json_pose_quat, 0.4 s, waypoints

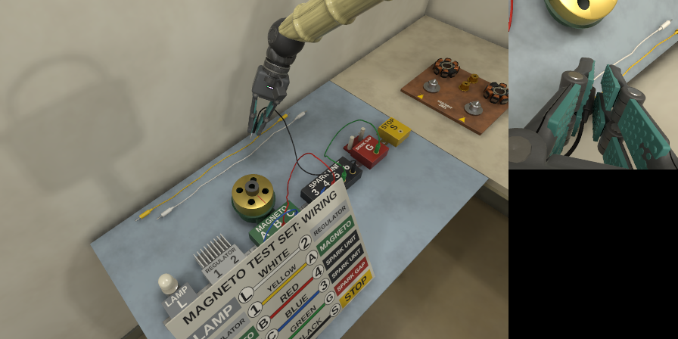R 843 -324 961, 3 48 -87, 77 55 33, 11. Camera 371 102 1626, 45 -38 -81, -71 -70 -7
{"arm": {"position": [0.843, -0.324, 0.961], "rotation": [0.093, -0.414, -0.876, -0.232], "gripper": 0.011}}

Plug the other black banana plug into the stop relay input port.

{"arm": {"position": [0.799, -0.451, 0.971], "rotation": [-0.001, -0.156, -0.972, -0.176], "gripper": 0.000}}
